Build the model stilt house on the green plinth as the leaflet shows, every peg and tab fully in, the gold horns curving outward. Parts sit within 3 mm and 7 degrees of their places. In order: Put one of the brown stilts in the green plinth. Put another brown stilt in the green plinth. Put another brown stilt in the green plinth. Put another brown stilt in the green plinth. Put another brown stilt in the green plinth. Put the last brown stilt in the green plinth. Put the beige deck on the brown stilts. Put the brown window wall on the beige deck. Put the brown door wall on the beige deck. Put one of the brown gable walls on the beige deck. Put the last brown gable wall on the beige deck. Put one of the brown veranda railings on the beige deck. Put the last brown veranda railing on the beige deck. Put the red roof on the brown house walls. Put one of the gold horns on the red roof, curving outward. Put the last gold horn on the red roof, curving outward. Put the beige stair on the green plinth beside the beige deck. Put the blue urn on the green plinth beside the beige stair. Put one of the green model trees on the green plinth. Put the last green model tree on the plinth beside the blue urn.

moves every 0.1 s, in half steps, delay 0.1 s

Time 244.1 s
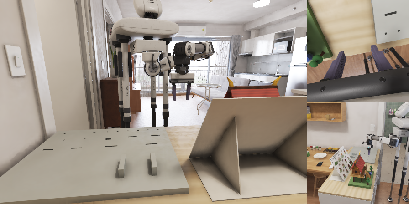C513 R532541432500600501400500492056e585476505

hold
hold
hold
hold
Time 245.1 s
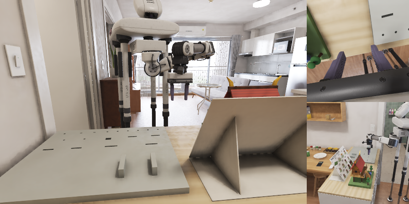C513 R531541432500600501400500492056e585476504

done
